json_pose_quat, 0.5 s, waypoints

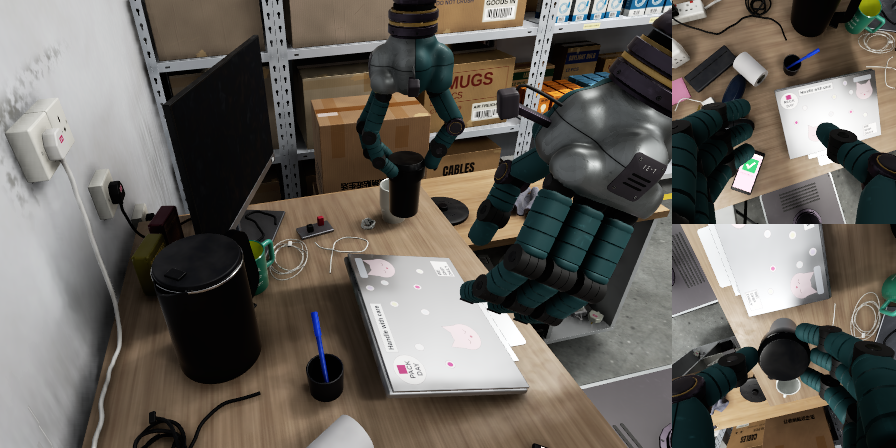R 684 -374 279, 0 0 -100, 95 -30 0, 72, tips 0 -51 231, 37 28 234, 0 49 234, -37 38 235. L 713 22 323, 41 -19 -89, -28 -96 7, 92, tips 0 62 232, 37 -58 235, 0 -58 235, -37 -58 235. Camera 987 419 682, -16 -82 -55, -98 22 -4
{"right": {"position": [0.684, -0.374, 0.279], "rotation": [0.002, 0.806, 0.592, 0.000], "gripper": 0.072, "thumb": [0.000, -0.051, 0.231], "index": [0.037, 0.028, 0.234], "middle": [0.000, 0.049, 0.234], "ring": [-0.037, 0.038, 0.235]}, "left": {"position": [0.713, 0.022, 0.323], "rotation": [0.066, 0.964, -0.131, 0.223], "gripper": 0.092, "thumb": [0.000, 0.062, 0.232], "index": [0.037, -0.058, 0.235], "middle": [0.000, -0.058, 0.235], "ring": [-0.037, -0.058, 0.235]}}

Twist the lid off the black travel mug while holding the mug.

{"right": {"position": [0.730, -0.270, 0.280], "rotation": [0.002, 0.945, 0.326, -0.002], "gripper": 0.058, "thumb": [0.000, -0.013, 0.219], "index": [0.037, 0.010, 0.228], "middle": [0.000, 0.030, 0.230], "ring": [-0.037, 0.017, 0.228]}, "left": {"position": [0.690, 0.004, 0.285], "rotation": [0.108, 0.905, -0.205, 0.356], "index": [0.037, -0.059, 0.235], "middle": [0.000, -0.059, 0.235], "ring": [-0.037, -0.059, 0.235]}}
